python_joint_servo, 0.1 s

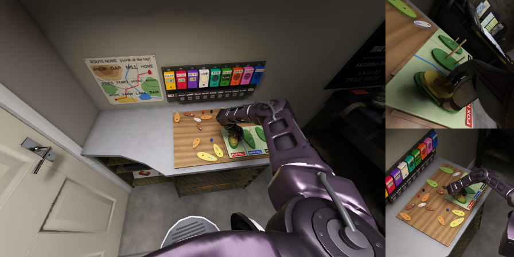R joints 79 39 -128 62 77 -74 144, 490 -395 61, 0 1 -100, -33 -94 -1, 40, tips 12 12 104, 18 64 105, 3 64 105, -10 61 102, -23 59 92. Torso joints 786. Base. Head -17 50. Camera 125 -26 683, 62 -19 -77, -29 -96 0
arm.servo_j([1.384, 0.685, -2.231, 1.087, 1.341, -1.297, 2.509])
arm.gripper.move(0.040)
arm.move_thumb(0.012, 0.012, 0.104)
arm.move_index(0.018, 0.064, 0.105)
arm.move_middle(0.003, 0.064, 0.105)
arm.move_ring(-0.010, 0.061, 0.102)
arm.move_little(-0.023, 0.059, 0.092)
torso.move(0.786)
base.move(0.000, 0.000, 0.000)
head.move(-0.297, 0.871)

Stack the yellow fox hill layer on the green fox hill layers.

arm.servo_j([1.382, 0.683, -2.230, 1.084, 1.342, -1.296, 2.509])
arm.gripper.move(0.046)
arm.move_thumb(0.012, 0.008, 0.104)
arm.move_index(0.018, 0.068, 0.105)
arm.move_middle(0.003, 0.068, 0.105)
arm.move_ring(-0.010, 0.065, 0.102)
arm.move_little(-0.023, 0.064, 0.092)
